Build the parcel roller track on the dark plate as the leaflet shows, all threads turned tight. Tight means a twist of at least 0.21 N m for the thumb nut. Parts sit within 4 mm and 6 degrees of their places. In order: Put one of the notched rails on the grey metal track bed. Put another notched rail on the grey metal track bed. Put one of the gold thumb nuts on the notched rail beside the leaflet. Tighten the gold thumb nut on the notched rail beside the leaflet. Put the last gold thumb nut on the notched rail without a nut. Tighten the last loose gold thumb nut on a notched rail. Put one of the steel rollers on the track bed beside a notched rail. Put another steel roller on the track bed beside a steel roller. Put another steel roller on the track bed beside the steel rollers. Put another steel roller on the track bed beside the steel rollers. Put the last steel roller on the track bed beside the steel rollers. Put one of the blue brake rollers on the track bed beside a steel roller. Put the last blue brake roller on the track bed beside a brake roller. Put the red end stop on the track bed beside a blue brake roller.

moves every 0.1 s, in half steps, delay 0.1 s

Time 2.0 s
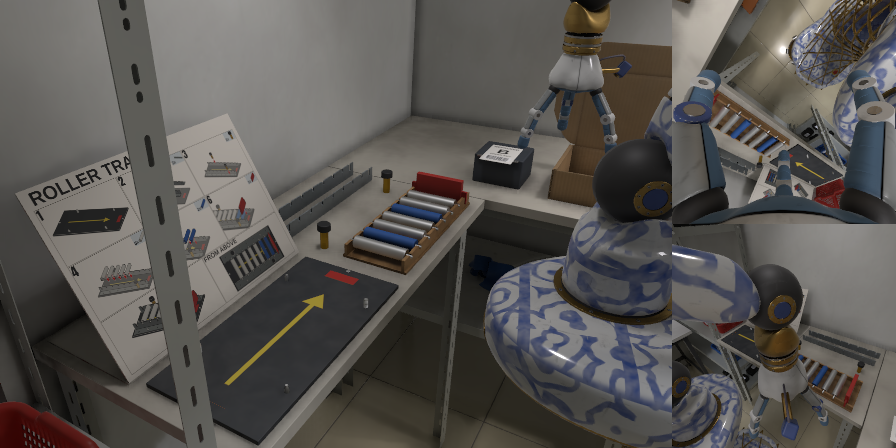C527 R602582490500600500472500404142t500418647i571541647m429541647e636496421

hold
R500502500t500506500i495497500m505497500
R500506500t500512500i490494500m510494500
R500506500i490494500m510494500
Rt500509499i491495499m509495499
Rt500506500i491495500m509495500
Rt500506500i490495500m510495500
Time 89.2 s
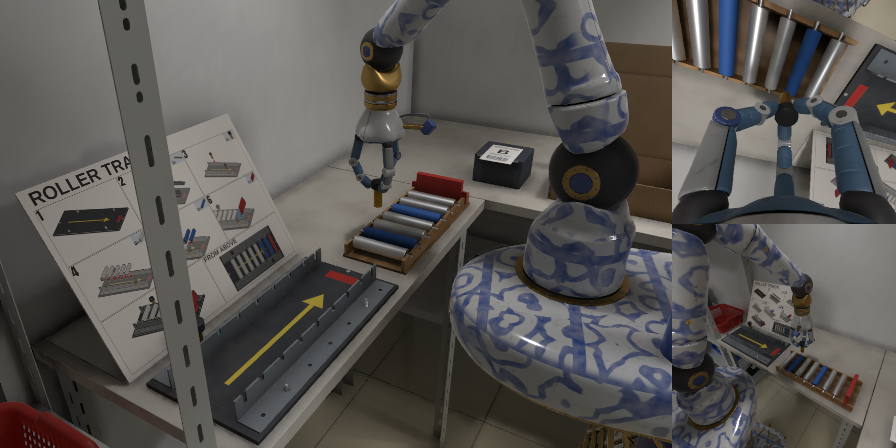C527 R520605496500600501437501422022t500484646i518510646m483510646e562493448

R484498394498434499500
R484500394498434499500
R483500392497434500500i482492491
R483500392497434500500
R484500394498436499500
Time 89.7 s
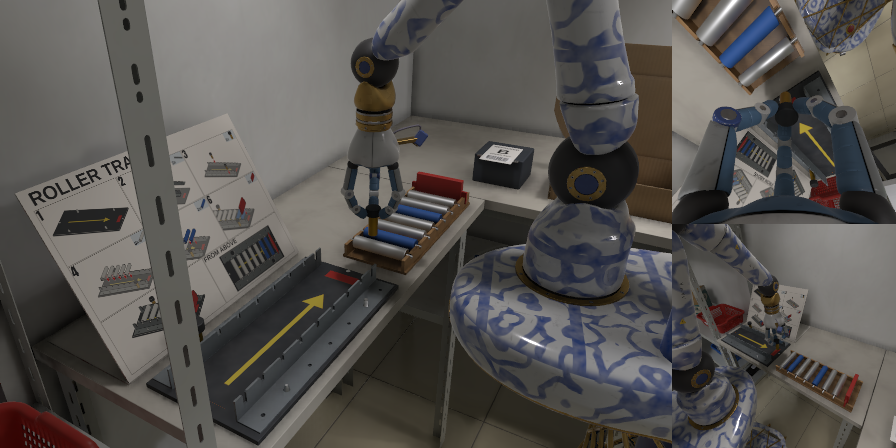C527 R516605467500600501495501400022t500484646i518510646m483510646e569489438

R485504402498440499500
R485512412497446500500
R490532439497462500500
R494548465497478500500
R498546486
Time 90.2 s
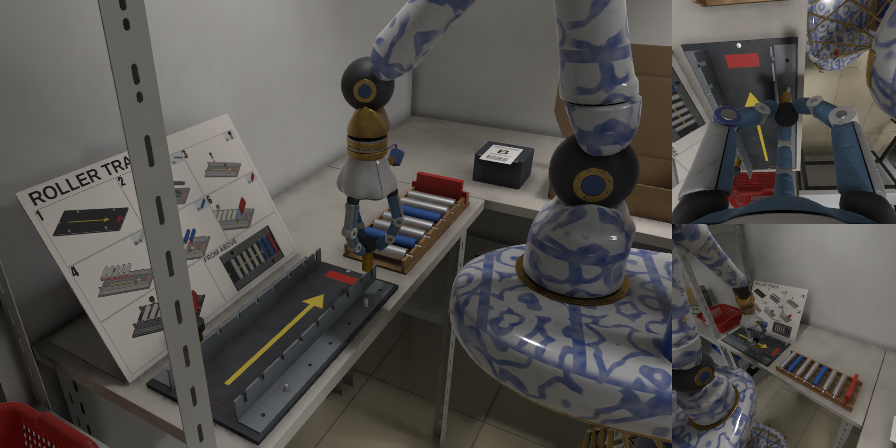C527 R512609443500600502546501411022t500484646i518510646m483510647e568489433

R500532497500498500500
R500516500500500500500
hold
hold
hold
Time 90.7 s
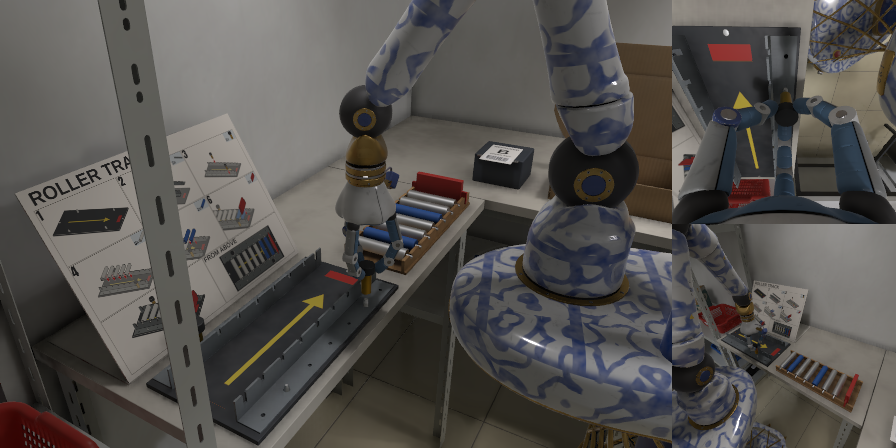C527 R512616441500600501549500413022t500484646i518510646m483510647e562491435

hold
Rt500510495i482493491m518492490
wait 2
R502502501
R502504501497500500500
R499506502496500502500
R499508502496500502500
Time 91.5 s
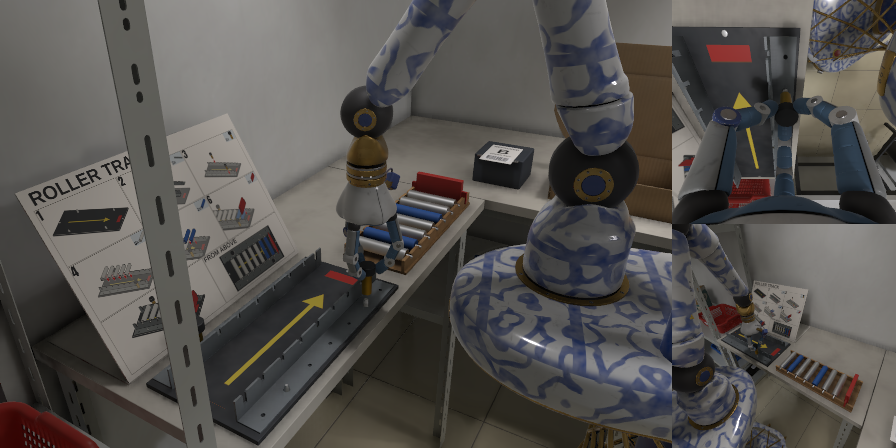C527 R512617441500600500549500413022t500484646i518510646m483510646e562491435

R502510501497500500500
R502510501497500500500
R500510500
R500510500
R500510500
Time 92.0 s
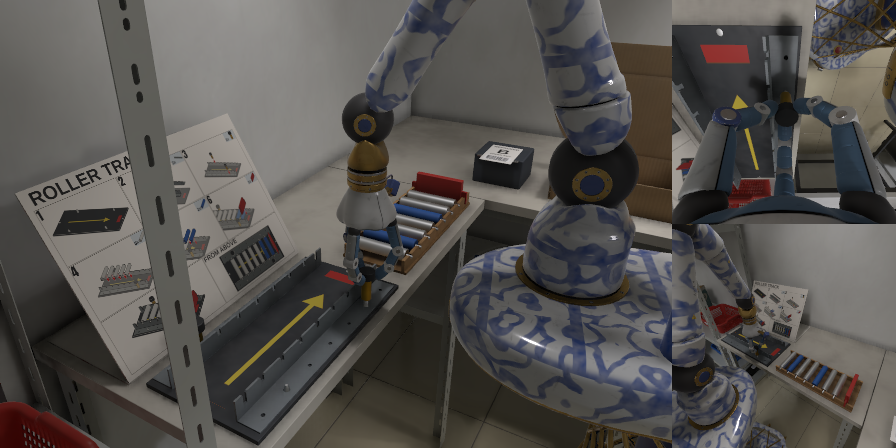C527 R512620442499600497549498413022t500484646i518510646m483510646e560492437

R500510500
R500510500
R500508500
R500506500
R502498501
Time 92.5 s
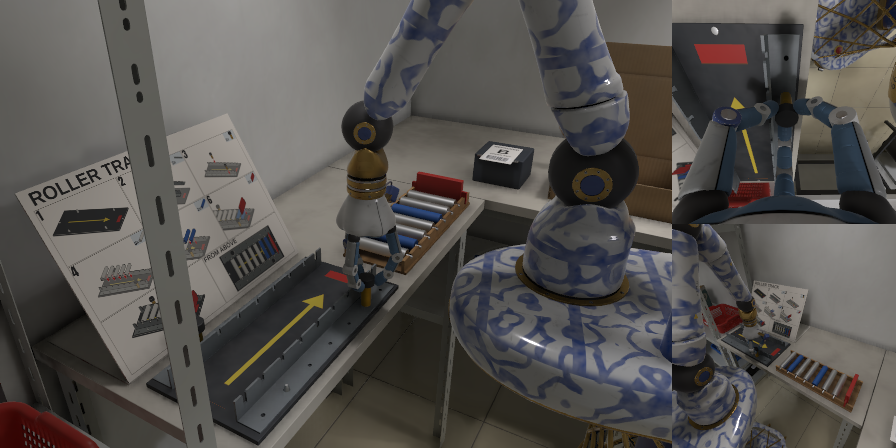C527 R512622441499600497549498413022t500485645i517511646m483511646e557493438

hold
hold
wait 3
R502498501498544499500
R502498501500588497500
R502498501500604497500
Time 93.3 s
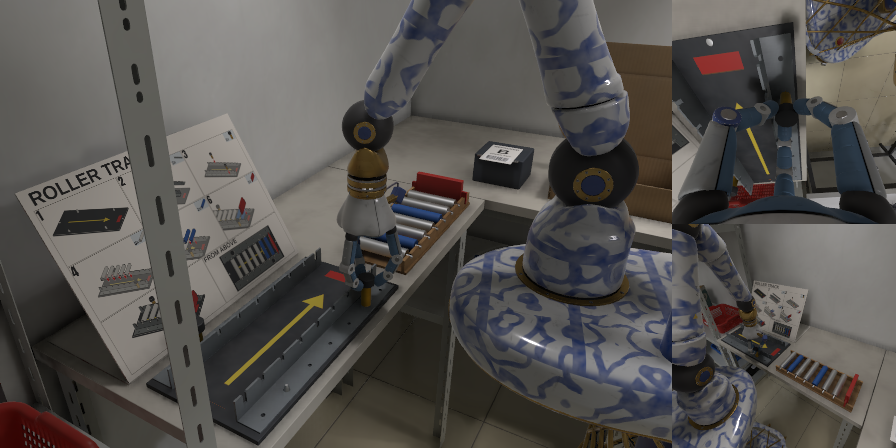C527 R512622441499600497528497404022t500485645i517511646m483511646e557493437

R499498502500604497500
R499500502500604497500t500509496i482494492m520491490
R499500502500604497500
R499498502500606497500
R497498500500606497500i480495491m517491490
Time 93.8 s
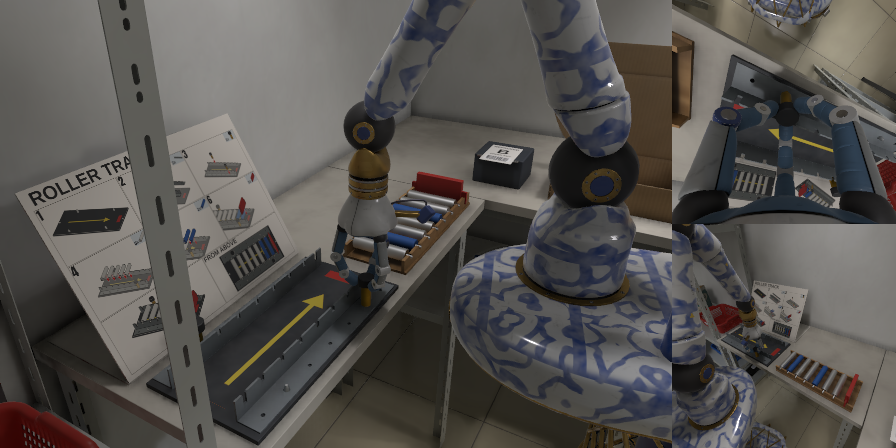C527 R512622441499600497436497423022t500484645i519510646m485512646e557493433

R496500502500606497500
R496500502500606497500
R495498503500606497500i479496491m516490491
R495498503500606497500
R493500505500604500500
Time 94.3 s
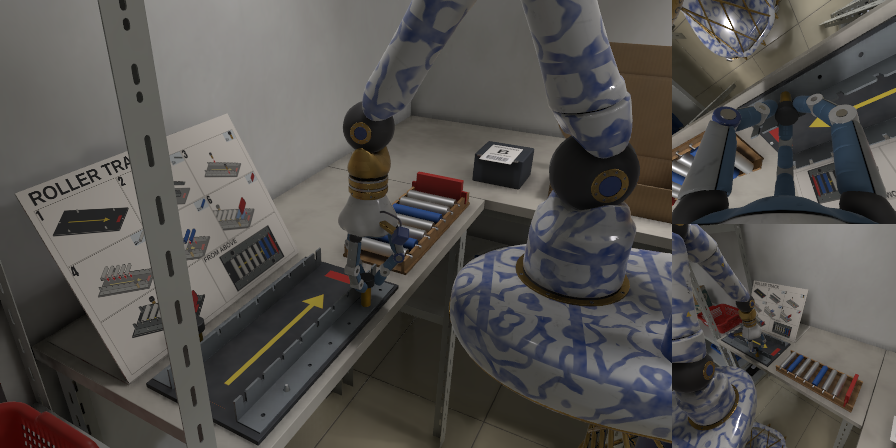C527 R512622441500600497401501513022t500483646i520509646m485511646e556493429

R493500505500604500500i478498491m515491492
R495498506501606498500
R495498506501606498500t501511495i477498490
R495500506501606498500t501513494i479495490m514493492
R495500506500606497500t501513494i482494491e493504474
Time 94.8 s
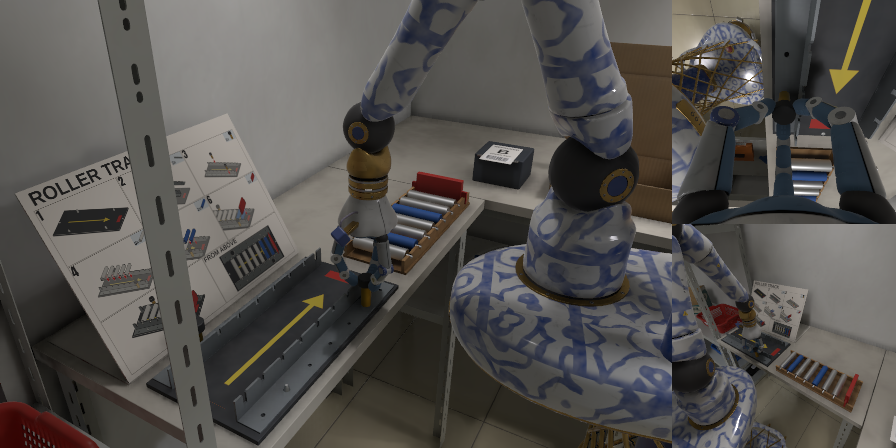C527 R512622441500600497456503590022t500480647i516511646m484508646e555493425

R495500506500606497500
R497498508501604498500
R497498508501606498500t501515494i485493492m517496492
R497500508501606498500i487492493
R497498508501606498500
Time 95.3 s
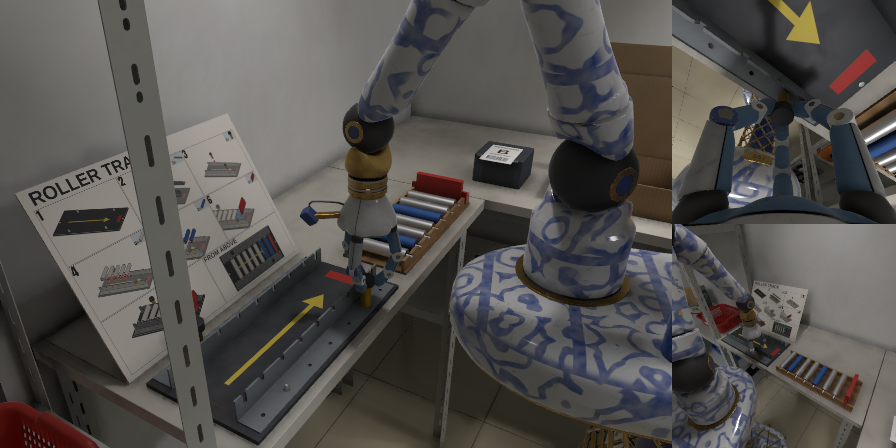C527 R512622441500600496551503586022t500480647i514511645m482507646e553495418

R497498508501606498500i489491493
R497500508501606498500
R497498508501598498500t500511495i492492495m514496493
R497498508501556498500t500503499i497497499m506498498
R498500506500506500500t500498500i501500500m500499500
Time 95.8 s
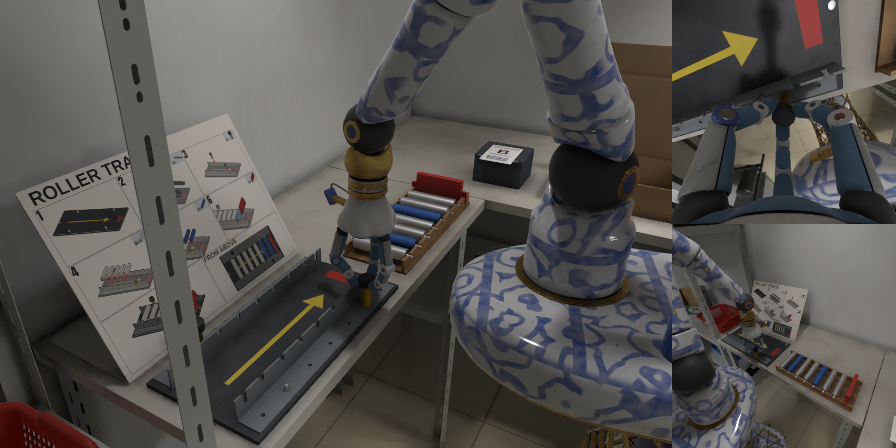C527 R512622441499600497599501511022t500482647i513512645m481509647e552497411

R498500506502454501500m500499500
R499500504502414501500t500497500i502500500m500499499
R500500503502396501500t500497500i503501500m501501499
R502500501500392503500t500494500i505502500m500503499
R500500500500394503500i505501501m500504499
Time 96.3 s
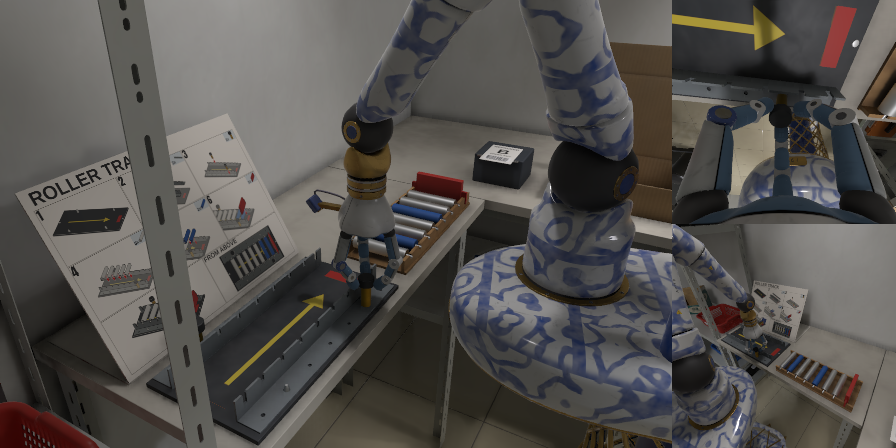C527 R512622442500600497576502565029t500477647i515513646m477509647e552496415

R500500500500392503500i505500501
R500500500500394503500t500500499m500502500
R501500498500396503500
R501498498500396503500t500501500i502500500
R500498500500396503500e502498514
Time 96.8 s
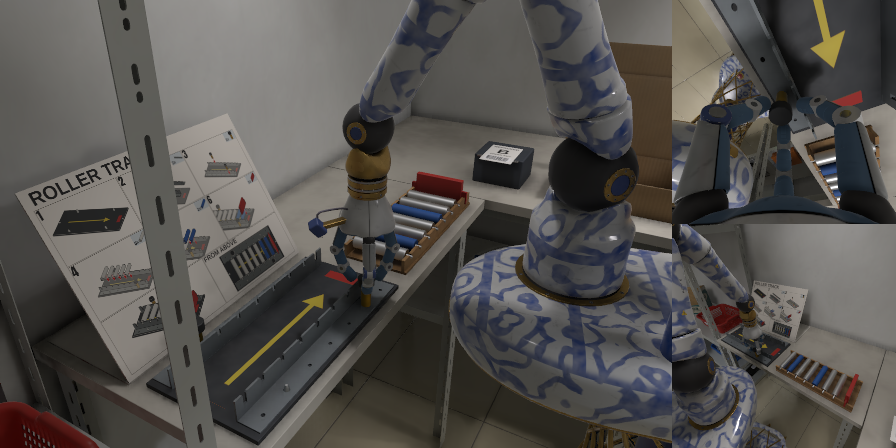C527 R512623441499600497485503599035t500474646i521513646m477513647e554494422

R500500500500394503500
R500502500500394503500
R502500501500396503500
R501498498502394501500
R501500498502394501500
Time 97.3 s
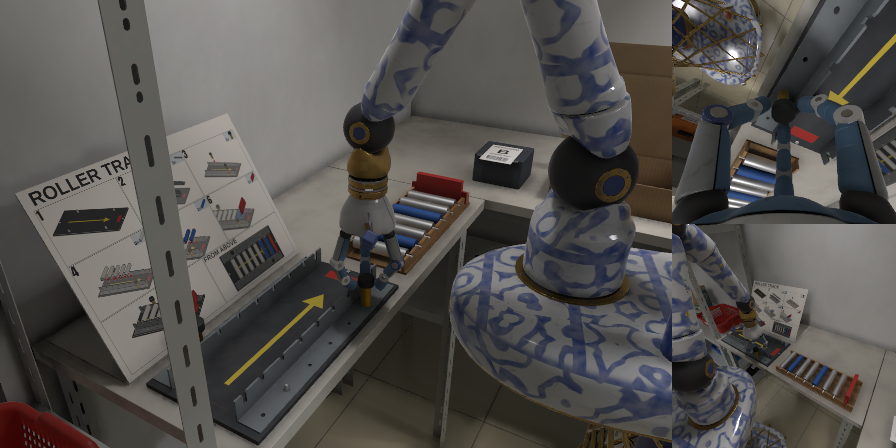C527 R512622441499600497409500542035t500474647i522513646m477513647e555493427

R500500500500394503500
R500500500500396503500
R501500498500396503500
R501500498500394503500
R500498500500396503500
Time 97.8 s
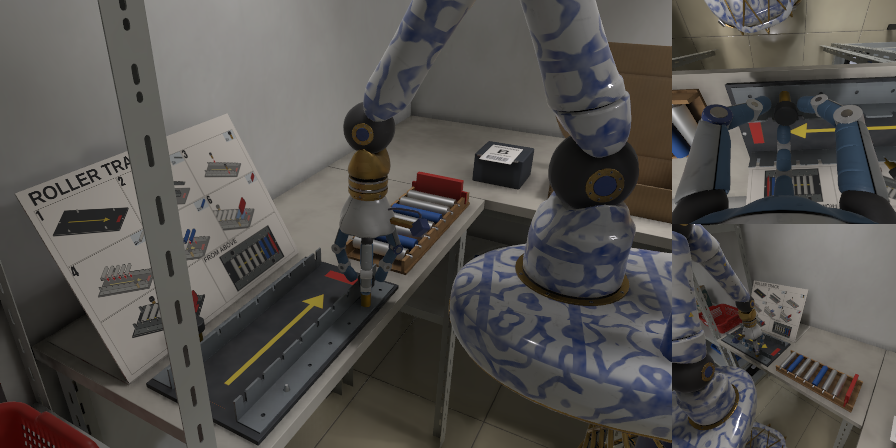C527 R512622441499600497416498446035t500474647i522513646m477513647e556493432

R500500500500396503500
R500500500500394503500
R500500500500394503500e501500508
R501500498500394503500
R501500498500394503500
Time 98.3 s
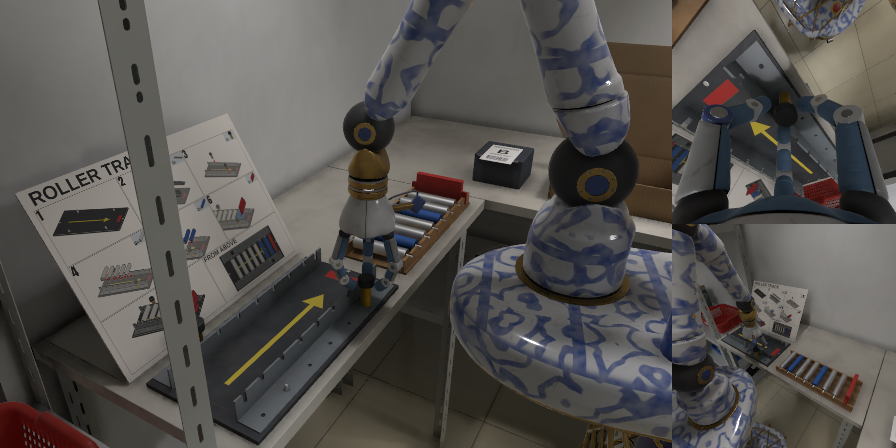C527 R512622441499600497500497400035t500474647i522513646m477513647e557493435

R500498500500396503500t500503500i498499500m503499500
R500498500500394503500t500505500i496498500m504498500
R500500500500402503500t500505500m504497500
R500500500500440503500t500505500i496497500m504497500
Rt500505500i496497500m505497500
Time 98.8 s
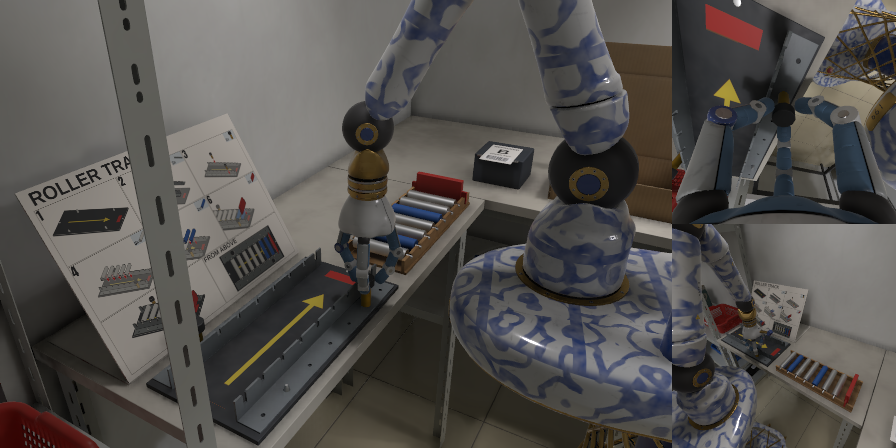C527 R512622441500600497580498440028t500479647i519511646m480511647e558493440

Rt500501500m501500500
R500500500500500500500i499499500
R500500500500506500500t500506497i494497497m508496496
R500500500498544499500t500512495i489494494m514492493
R502500501500586497500
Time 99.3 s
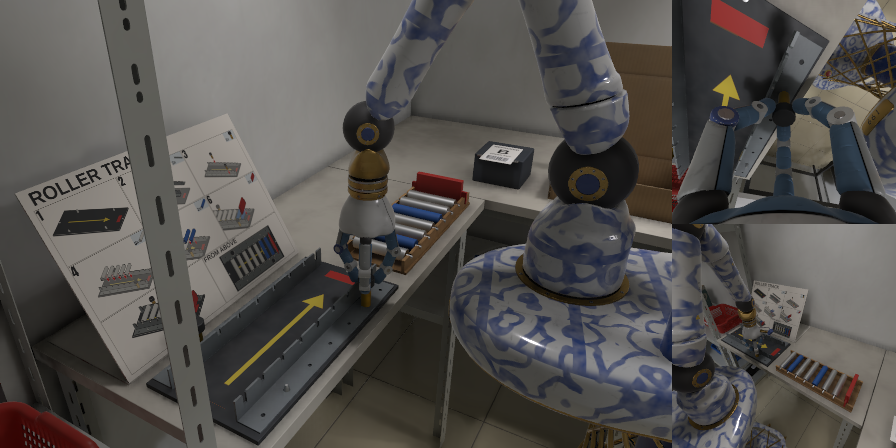C527 R512622441500600497579499438024t500481647i517510646m482510647e558493440

R502500501500604497500i488494494m513492493
R500500500500604497500t500511495i487493493m515490492
R500500500500606497500t500513494i485492492m516489491
R500500500498606496500i484492492m517488491
R500500500498606496500i484492491m516488491
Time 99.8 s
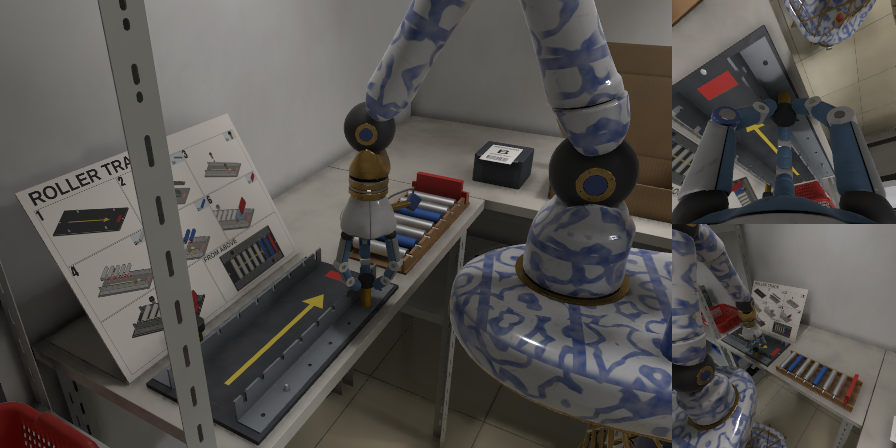C527 R512623441499600497494497400022t500482646i517509646m483511646e557493436

R500500500501606496500
R500500500501606496500
R499500502500606497500
R500500503500606497500
R500500503500608497500
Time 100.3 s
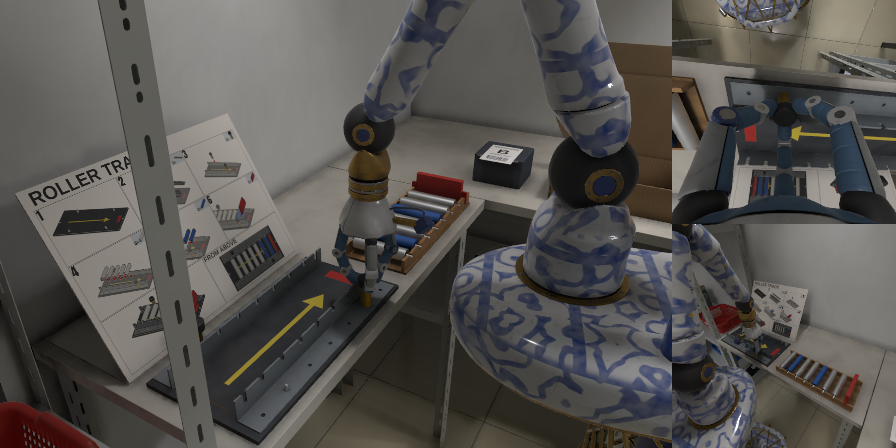C527 R512623441499600497413498451022t500482646i517509646m484510646e556493432

R499500502500606497500i482493491m514488492
R499498502500606497500
R500498503498606499500
R500500503498606499500
R499500504500606497500e494504478
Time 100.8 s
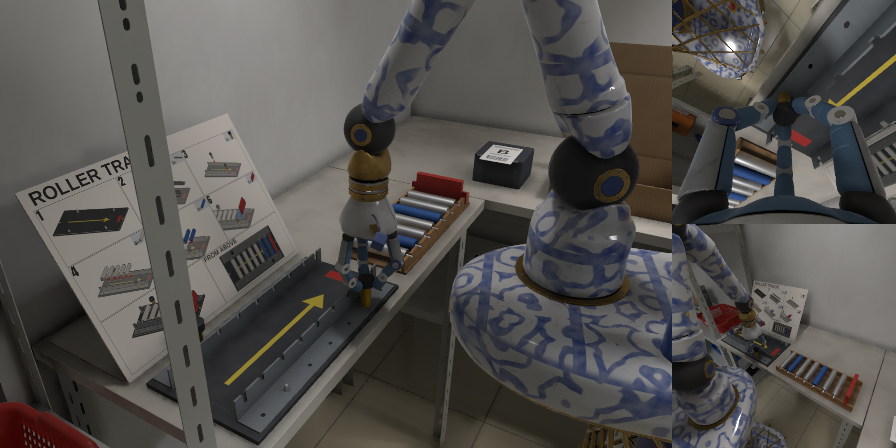C527 R512623440499600497412500548022t500482647i518509646m484510646e555493428

R499498504498606496500
R500498503500606497500i481494491m513488493
R500500503500606497500
R500500503500606497500
R500498503500606497500
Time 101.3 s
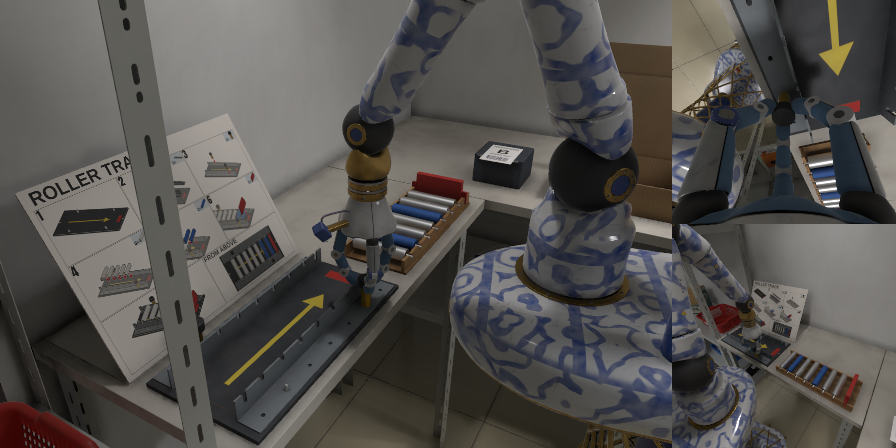C527 R512623440500600497493503600022t500481647i517508646m483508646e554494422

R502498504500606497500
R502500504501606498500
R500498503501606498500i484494492m516491492e495506468
R502498501498606499500
R502500501498606499500t500516493i486494492m517492491
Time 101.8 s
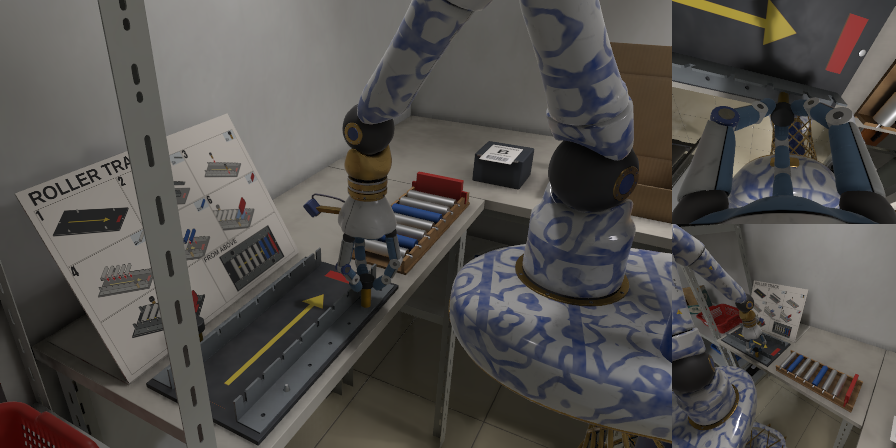C527 R512623441500600497580502560022t500480647i515509646m481507647e553495415

R500498503500598497500t500512495i489495495m513493494
R499498502501558498500t500504498i496498498m505497498
R500498503500508500500t500499500i501500500m500499500
R502500501502454501500t500498500i501500500m499500500
R500500500502412501500t500498500i502500500m499500500
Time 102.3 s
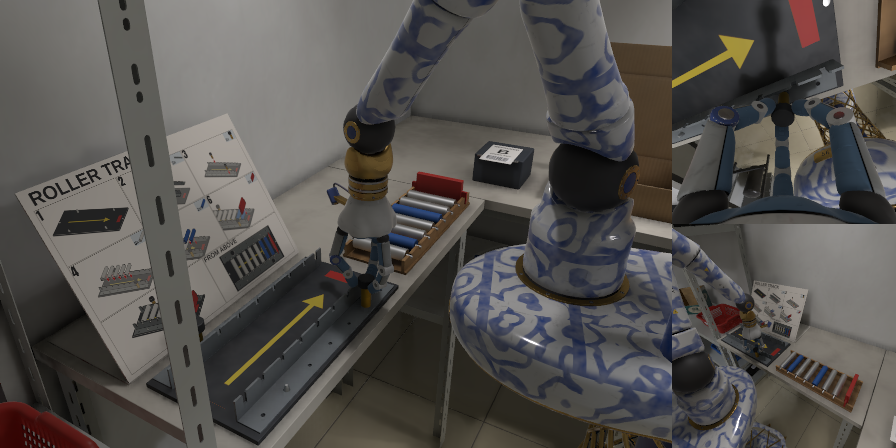C527 R512623441499600497599501515025t500479647i516510646m479508648e551497410

R500500500500396503500t500497500i502501500m499502500
R502500501500394503500t500495500i505502500m497503500
R502500501500394503500m498504499
R500500500500394503500t500498499m499503499
R500500500500394503500i502501500
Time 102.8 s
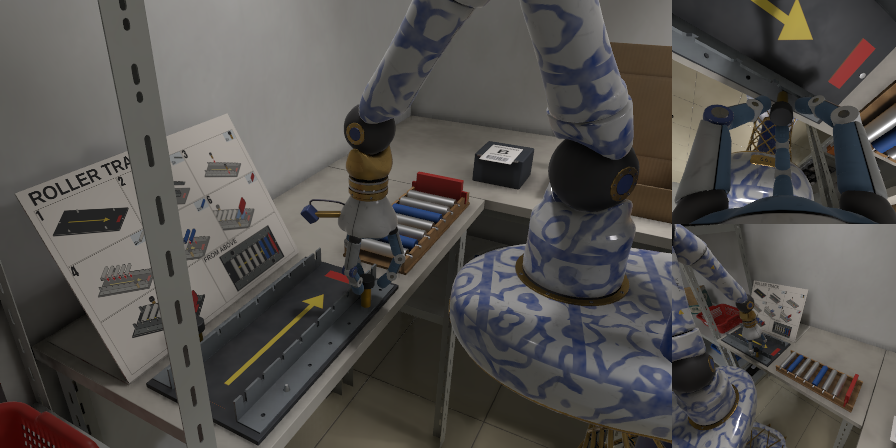C527 R512623441499600497544503590034t500474647i520512646m477511647e553495418

R500500500500394503500
R500500500500394503500m501501500
R500498500500396503500i501500500
R501498498502396501500
R501500498502394501500e501500511
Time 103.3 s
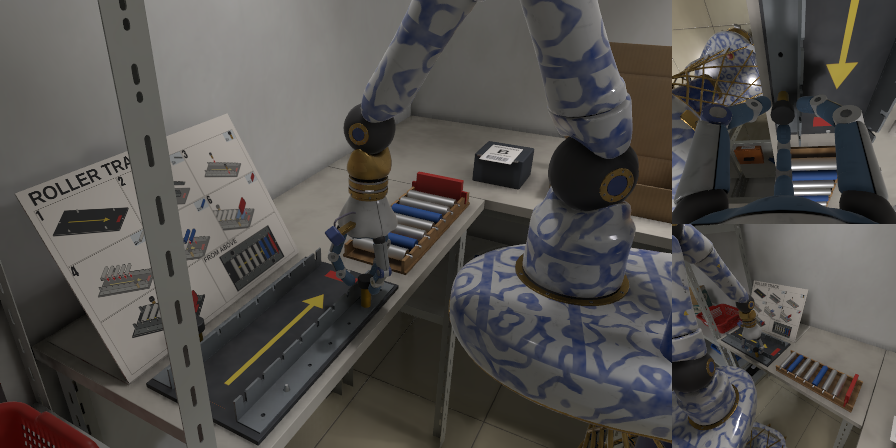C527 R512623441499600497448502586035t500474646i522513646m478513647e555493425

R500500500500394503500
R500500500500394503500
R502500501500394503500
R500500500500394503500
R500500500500394503500
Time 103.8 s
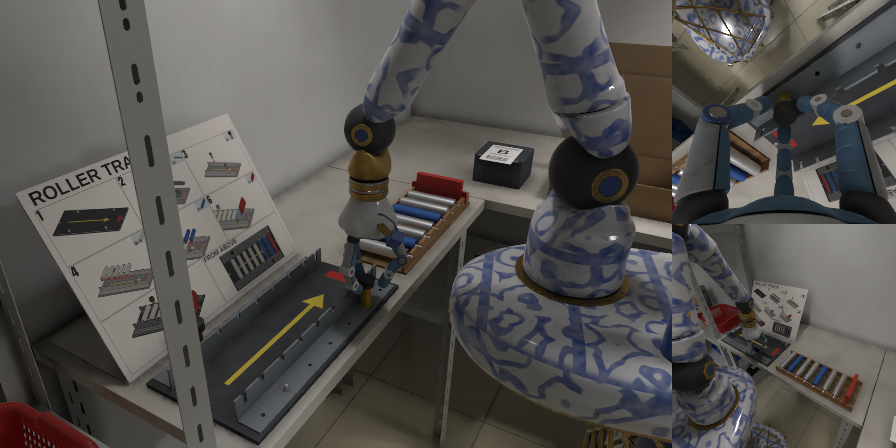C527 R512623441499600497400499502035t500474646i522513646m478513647e556493429

R500500500500396503500
R500500500500396503500
R500500500500396503500
R500498500500394503500
R500498500500394503500
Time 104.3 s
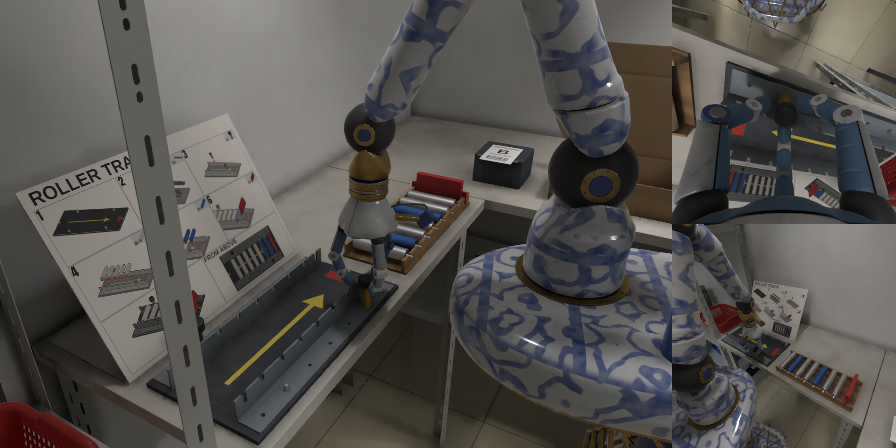C527 R512623441499600497443497418035t500474646i522513646m478513647e556493434

R500500500500394503500e501500508
R500500500500396503500
R500500500500394503500
R500500500502394504500t500502500i498499500m503498500
R500500500502396504500t500504500i496498500m504497500
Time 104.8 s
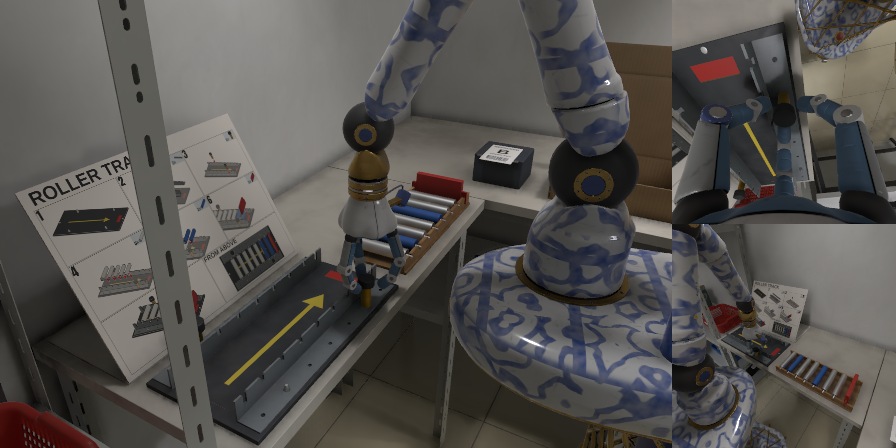C527 R512623441500600497539497408035t500474646i522513646m478513647e557493437

R500498500500402503500t500504500m505497500
R500498500499438502500t500504500i496498500m505497500
R500500500t500504500i496498500m501500499
Rt500504500i496498500m501500499
Rt500499500i499500500m503499499
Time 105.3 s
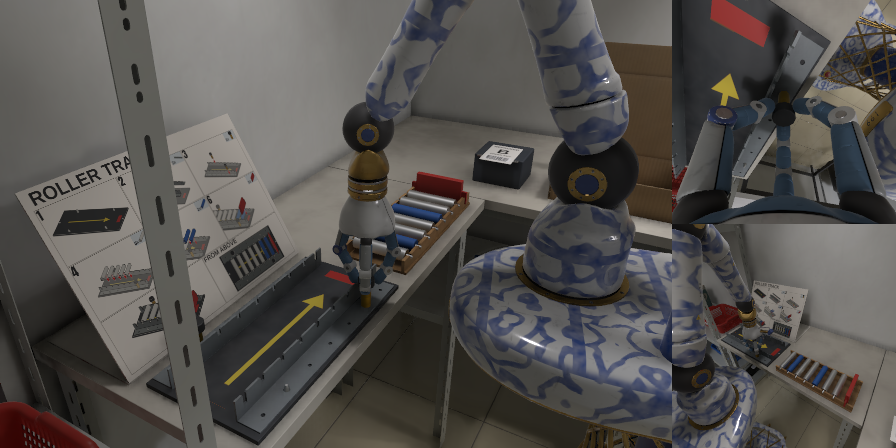C527 R512623441500600497583499444025t500480647i518510647m481510647e558493441

R500500500500508500500t500504498i495497497m509495497
R500500500500544500500t500507497i491494495m514493495
R500500500500584497500t500509496i489494494m514493493
R502500501500604497500t500509496i488495494m513492493
R502500501500606497500t500510495i486494493m514490492
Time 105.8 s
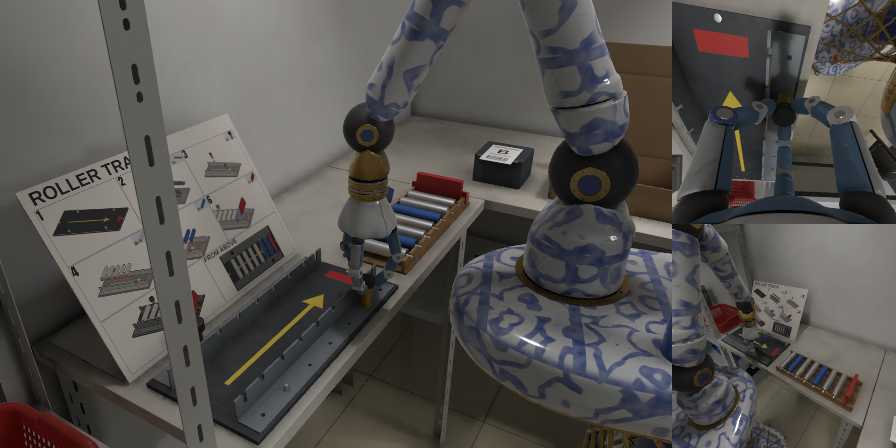C527 R512623441499600497552498415023t500481646i517508646m483510647e557493439

R502500501500606497500t500510495i484493492m516489491
R502500501499608494500t500511495m516488491
R500500500499606494500
R499500502500606497500i484493492
R500498503500606497500
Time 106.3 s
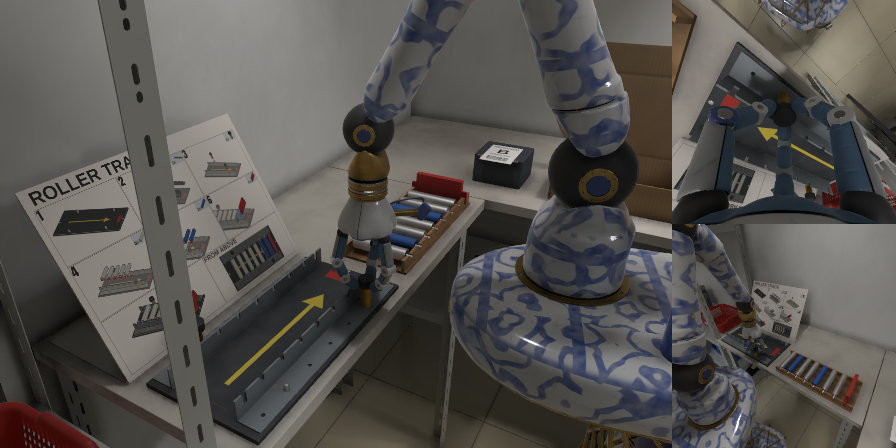C527 R512623441500600497456497410022t500482645i517509646m483510646e556493435

R500500503500608497500
R500500503500606497500
R500498503500606497500i482494491
R500500503498606496500
R500500503498606496500
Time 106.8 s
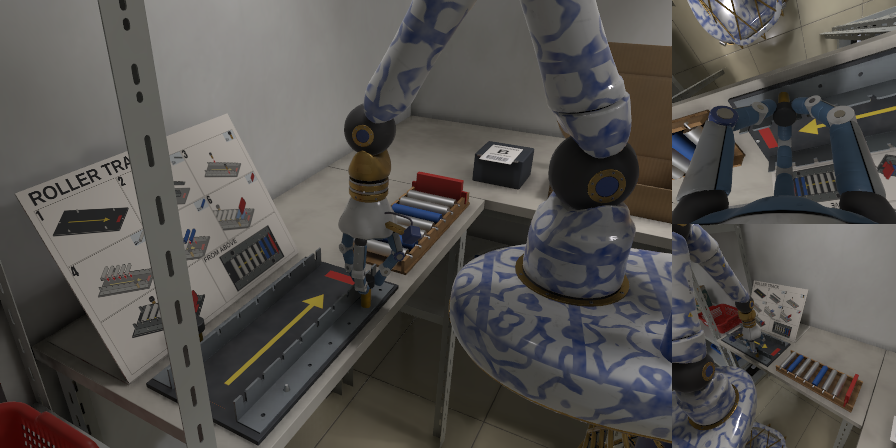C527 R512623441499600497401499489022t500481646i517509646m484510646e556493430

R500498503500606497500m514487492
R500500503500606497500e494502475
R500500503500606497500
R500498503500606497500
R500500503500606497500
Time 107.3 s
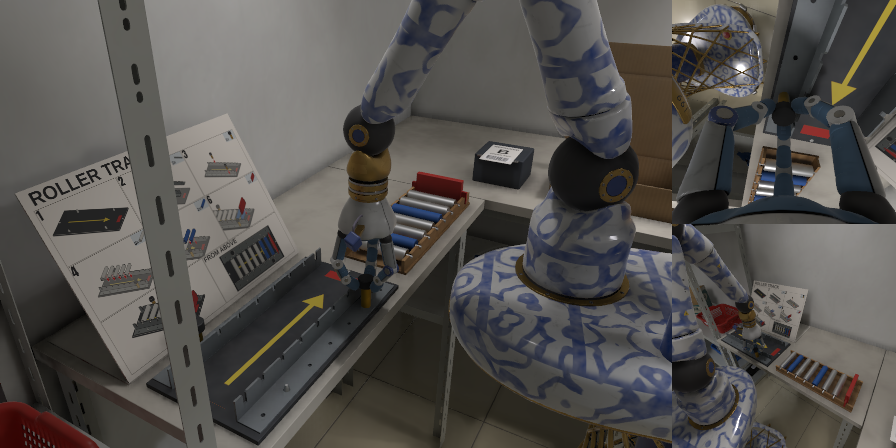C527 R512623440499600497438502578022t500480646i517508646m484509646e555493425

R500500503500604497500i482496491m514489492
R500498503500606497500
R500498503500606497500
R500498503498606499500
R500498503498606499500
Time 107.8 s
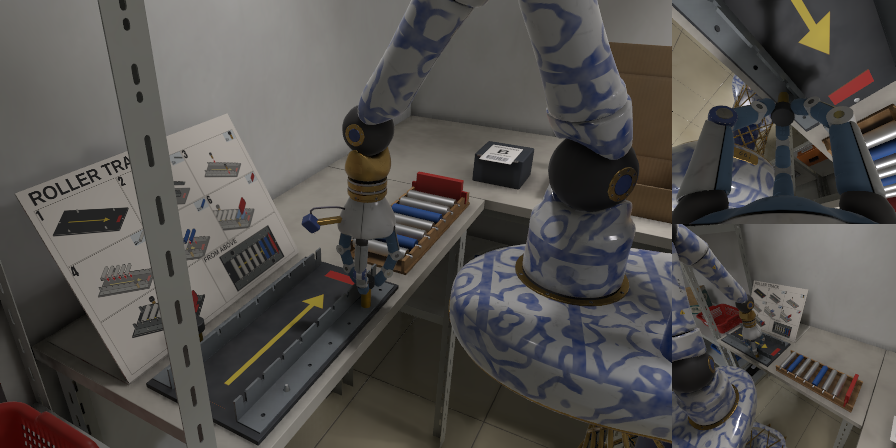C527 R512623441500600497532503595022t500480646i516508645m483508647e553495419

R502498501500606497500t500513494i485496492
R502498501500606497500
R500498503500606497500
R499498502500598497500t500510496i489496495m513493494
R499498502501558498500t500503499i497498499m505498498
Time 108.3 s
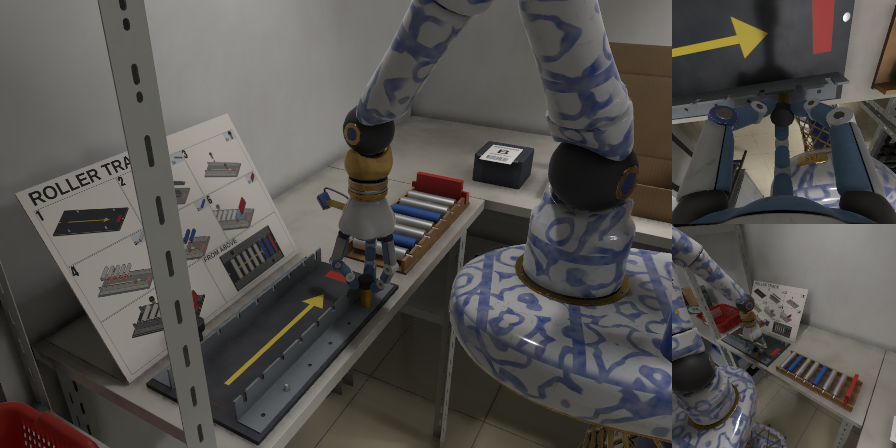C527 R512623441500600497597501524022t500480646i514510645m481507647e551496412

R499498502502510501500t500499500i501499500m501500500
R500498500500454503500t500498500i501500500m499500500
R500500500500414503500t500497500i502500500
R502500501502398501500t500497500i502501500m499501499
R502500501502394501500t500496500i503501500m498502499
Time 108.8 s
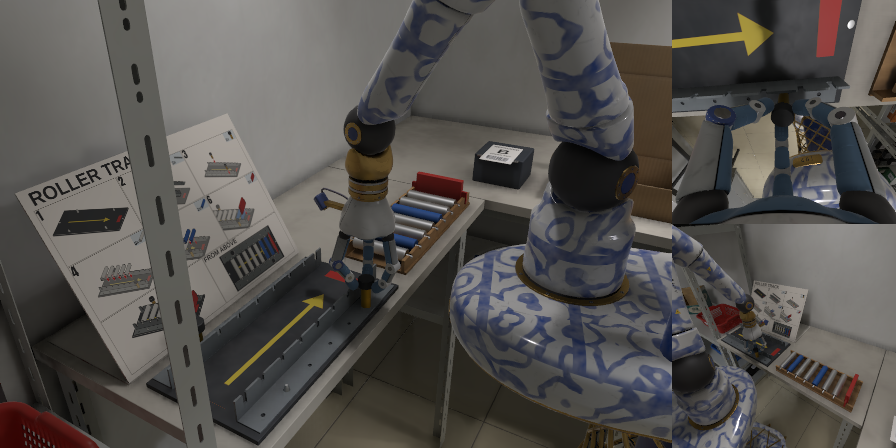C527 R512623441499600497587502549027t500478646i516510646m479508648e552496413

R500500500500394503500t500498500
R500500500500396503500i503501500m498502500
R500500500500396503500m499502500
R500500500500396503500i503501500m500502500
R500500500500396503500i502501501m501502500e502498514
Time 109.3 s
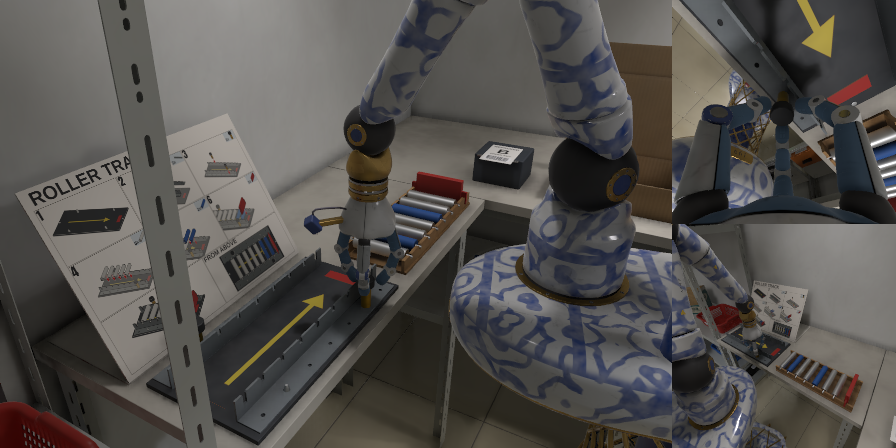C527 R512623441499600497506503600033t500475646i520512646m477511647e554494421

R500500500500396503500
R501500498502396501500
R500500500502396501500
R500500500499396502500
R500500500499396502500
